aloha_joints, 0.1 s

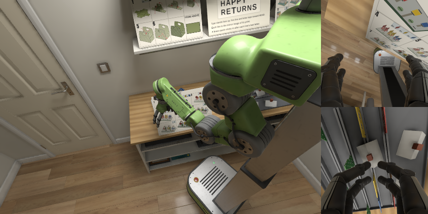R joints 74 6 37 52 141 117 -76, 212 -647 103, 1 0 -100, -80 60 0, 13, tips 18 -15 146, 18 15 146, -18 15 147, -18 -15 146. L joints 4 -42 84 69 55 -142 142, 404 218 219, 0 0 -100, 0 -100 0, 126, tips 18 74 147, 18 -74 147, -18 -74 147, -18 74 147. Torso joints 842. Base. Camera -76 538 932, 59 -36 -73, -61 -79 -10
[0.066, -0.739, 1.459, 1.198, 0.967, -2.477, 2.471, 1.00, 0.018, 0.074, 0.147, 0.018, -0.074, 0.147, -0.018, -0.074, 0.147, -0.018, 0.074, 0.147, 1.291, 0.109, 0.650, 0.902, 2.464, 2.044, -1.328, 0.10, 0.018, -0.015, 0.146, 0.018, 0.015, 0.146, -0.018, 0.015, 0.147, -0.018, -0.015, 0.146, 0.842, 0.000, 0.000, 0.000]

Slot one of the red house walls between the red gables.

[0.065, -0.739, 1.459, 1.198, 0.966, -2.477, 2.472, 1.00, 0.018, 0.074, 0.147, 0.018, -0.074, 0.147, -0.018, -0.074, 0.147, -0.018, 0.074, 0.147, 1.391, 0.177, 0.622, 0.832, 2.489, 1.990, -1.522, 0.11, 0.018, -0.015, 0.146, 0.018, 0.014, 0.146, -0.018, 0.015, 0.147, -0.018, -0.015, 0.146, 0.842, 0.000, 0.000, 0.000]
